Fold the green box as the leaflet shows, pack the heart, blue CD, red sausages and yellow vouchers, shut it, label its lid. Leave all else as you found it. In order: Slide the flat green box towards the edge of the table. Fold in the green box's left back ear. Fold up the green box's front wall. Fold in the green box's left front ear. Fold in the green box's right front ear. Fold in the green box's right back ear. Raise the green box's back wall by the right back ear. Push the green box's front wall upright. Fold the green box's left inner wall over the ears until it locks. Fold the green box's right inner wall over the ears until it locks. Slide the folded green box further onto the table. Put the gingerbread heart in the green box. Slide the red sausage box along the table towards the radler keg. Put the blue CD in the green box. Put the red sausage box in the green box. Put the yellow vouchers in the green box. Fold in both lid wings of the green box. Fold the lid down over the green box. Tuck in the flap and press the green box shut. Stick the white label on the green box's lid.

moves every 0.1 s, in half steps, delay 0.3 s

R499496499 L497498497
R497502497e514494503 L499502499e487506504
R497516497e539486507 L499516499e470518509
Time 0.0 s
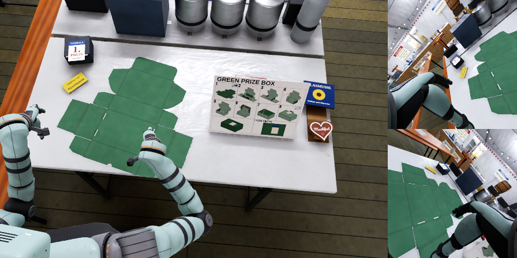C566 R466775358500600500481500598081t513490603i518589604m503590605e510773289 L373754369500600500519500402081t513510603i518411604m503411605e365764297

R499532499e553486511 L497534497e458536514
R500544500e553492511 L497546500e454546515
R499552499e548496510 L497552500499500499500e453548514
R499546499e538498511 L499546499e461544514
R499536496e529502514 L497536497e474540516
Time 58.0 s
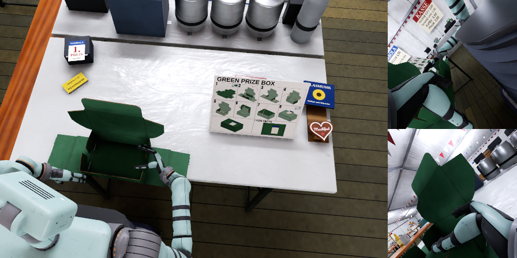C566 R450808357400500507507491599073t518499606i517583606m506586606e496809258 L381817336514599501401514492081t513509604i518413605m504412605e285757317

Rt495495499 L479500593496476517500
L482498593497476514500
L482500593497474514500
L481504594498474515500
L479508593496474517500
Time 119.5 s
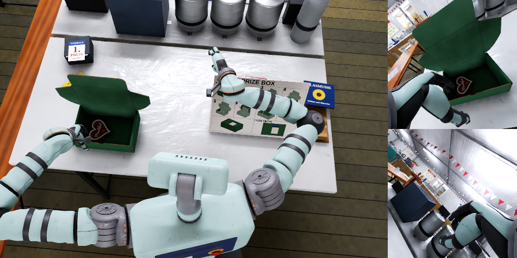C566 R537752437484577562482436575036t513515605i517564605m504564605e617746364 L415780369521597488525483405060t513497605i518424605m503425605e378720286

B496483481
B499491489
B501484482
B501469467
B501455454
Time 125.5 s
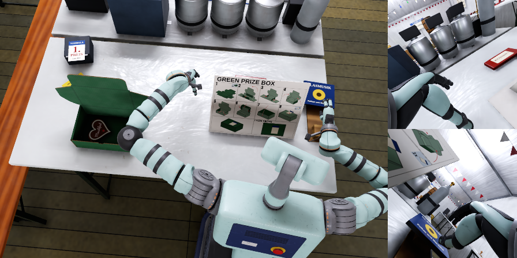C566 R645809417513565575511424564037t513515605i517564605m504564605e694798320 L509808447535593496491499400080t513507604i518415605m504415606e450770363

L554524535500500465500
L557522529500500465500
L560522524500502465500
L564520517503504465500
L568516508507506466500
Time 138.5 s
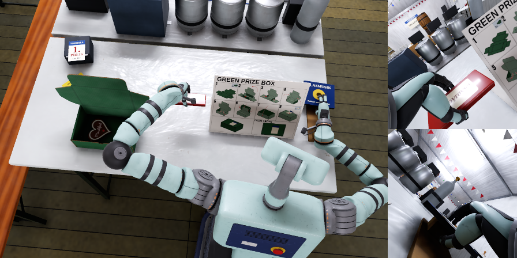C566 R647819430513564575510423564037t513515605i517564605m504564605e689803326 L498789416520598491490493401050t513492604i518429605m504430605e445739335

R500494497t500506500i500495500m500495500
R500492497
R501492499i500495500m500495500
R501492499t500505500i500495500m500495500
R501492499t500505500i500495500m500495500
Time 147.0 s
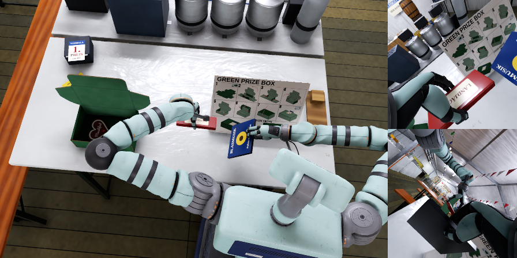C566 R558778371442581512421441516006t513531603i517549604m504550605e668734345 L506773384514595473488475404050t513492604i518429605m504430605e438712327

B497554506
B497560507
B496563507
B496563507
L502496496 B496560507
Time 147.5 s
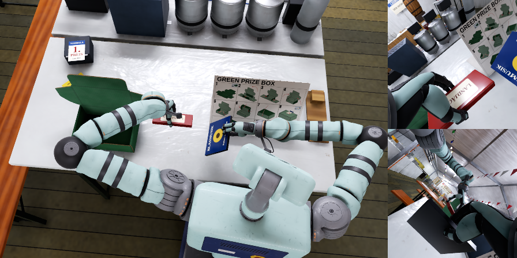C566 R529778374442581511420441515006t513531603i517549604m504550605e641734351 L476774386515595474490475404050t513492604i518429605m504430605e411712327

B497554507
B498547506
Lt499489499i499506500m501505499 B498538504
Rt502514495m500493497 B498527503
B499514502
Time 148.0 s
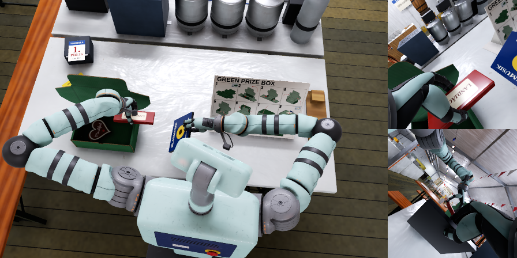C566 R495778377442581509420442512006t513531603i517549604m504550605e608734357 L442774388516595474493475403050t513492604i518429605m504430605e379712328

B500507501
B500511501
B500522502
B500535504
B500546505
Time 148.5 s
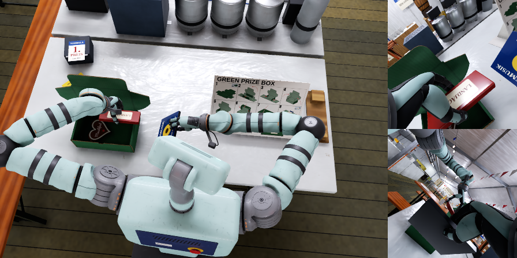C566 R487778377442581509420441512006t513531604i517549604m504549604e600734358 L434773388516595474493475403050t512492604i517429605m504429605e371713328

B500554506
R496498498500500500500 Lt501489499 B500559506
B500562506
R506496497 B500563506
B500561507
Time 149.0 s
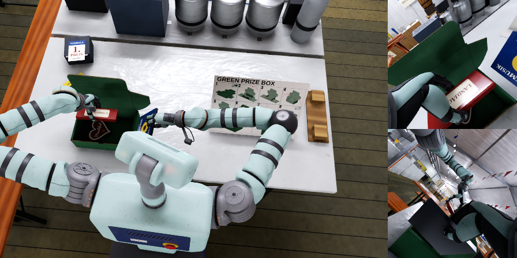C566 R458778381442581507420441510006t513531604i517549604m504549604e571734364 L404774390516595475495475403050t512492604i517429605m504429605e343712328

B500557507
B500551506
B500542504
B500532503
B500520502
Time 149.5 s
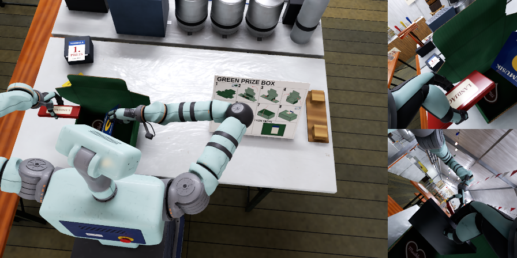C566 R423778384442581506419441508006t513531604i517549604m504549604e537735370 L370774392517595475498475403050t513492604i517429605m504429605e310712329

B500508501
hold
hold
Lt502489499
hold
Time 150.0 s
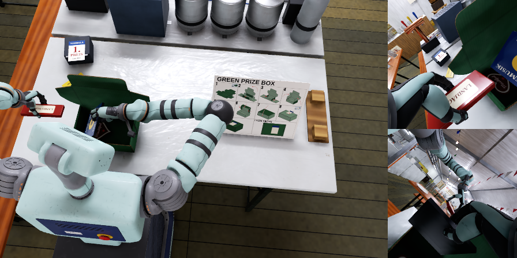C566 R414778385441581505420441508006t513531604i517549604m504549604e528735371 L360774393517595475498475403050t513492604i517429605m504429605e300713329

hold
hold
hold
hold
hold
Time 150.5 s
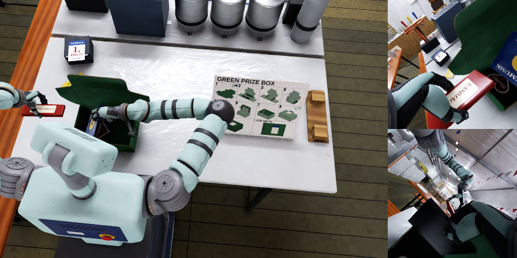C566 R414778385441581505420441508006t513531604i517549604m504549604e527735371 L360774393517595475498475403050t514492604i517429605m504430605e300712329

R495514524507496505500t501513496i500489496m500494497
R488532549511494509500t500511496i500491496m500495497
R491550544508494509500t500510497i500492497
R496562525m500496498
R501568510504500502500t500509497i499493497 Lt499489499m500505499
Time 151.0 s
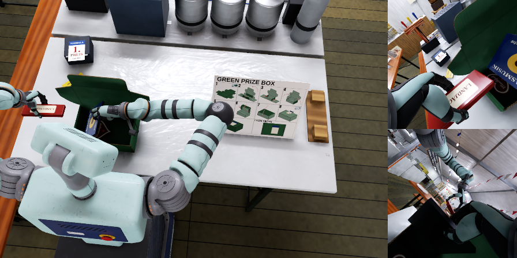C566 R412782390439579507421438503006t513530604i518548604m504549604e526743372 L360774392517595475498475403050t514492604i517429605m504430605e300712329

R503568500i499494498m500497498
R502558496
R503548497t501509497
R511536498
R519528497
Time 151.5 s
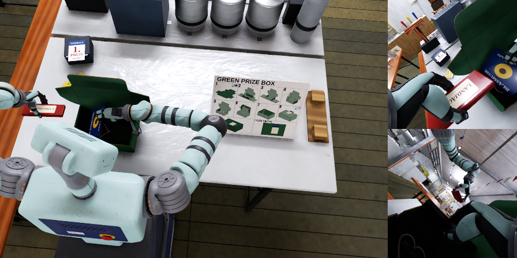C566 R412800394437577508423437500007t513530604i517549604m503549604e523761368 L361774393517595475498475403050t513492604i517429605m504430605e300712329

R524528494499500499500m500497499
R527530494500500497500
R524532497500500494500
R520530498500500492500
R514518498499500493500
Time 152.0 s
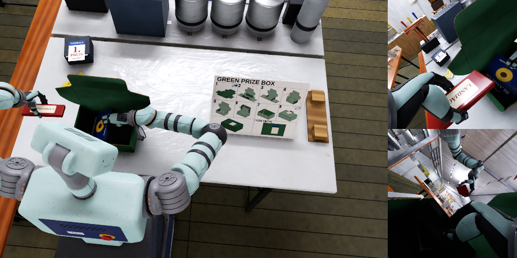C566 R416809394437578508422437501007t513529604i517548604m503548603e524767365 L361774393517595475498475403050t513492604i517429605m504430605e300712329

Rt499512497i500495499m500498500
R501500499
hold
R500502497499500496500t500510497i500496498m500498499
R504516499494502484500t500503499i500498499m500499499
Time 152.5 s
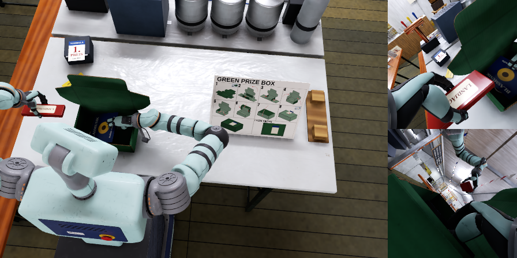C566 R419814394440580508420440501011t513526605i517549605m503550604e526769363 L360774393517595475498475403050t513492604i517429605m504430605e300712329

R507528499487504471500t500499500i500501500m500501500
R504532499490504466500
R499528499494502464500t500503499i500501500m500501500
R497508500497500464500t500503499i500501500m500501500
R500480500498500469500t500496499i500506500m500506500
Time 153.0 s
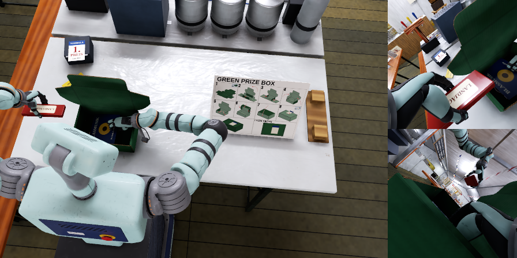C566 R421820393454589503412454506021t513519606i517552605m503553604e522759370 L361774393517595475498475403050t513492604i517429605m504430605e300712329

R499440499498500480500t500490499i500512500m500512501
R500404497500500492500t500486499i500517500m500516501
R504392496t500486500i500517501m500516501
R514400495500504500500i500511500
R544434489499512501500 L506498497
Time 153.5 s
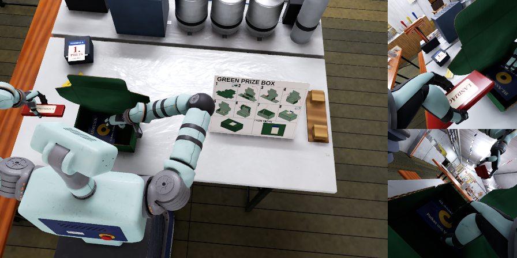C566 R421811394474597502404474507036t513515604i517562605m503563605e511731379 L360774393517595475498475403050t513492604i517429605m504430605e300712329

R577468483499518501500 L516502499
R593482480500520500500 L545518502
R594484478500522500500 L575534505503500500500
R594484478500522500500 L587542506
R593484480499522499500 L587542506507502499500
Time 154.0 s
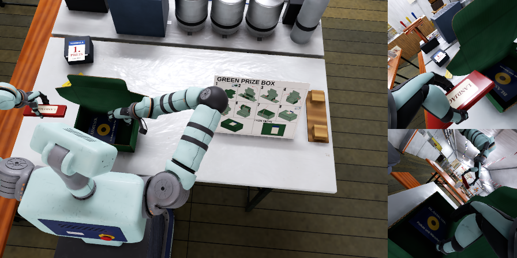C566 R435796391474597506405474519056t513505605i517573605m503574605e524715370 L365776393517595475498475403050t513492604i517429605m504430605e300716334

R594484478499522499500 L589542502511502498500
R587484480500520500500 L588542498513502496500
R554490485500512500500 L586542497514504498500
R519496494 L586544497517504498500
L585548498523504495500
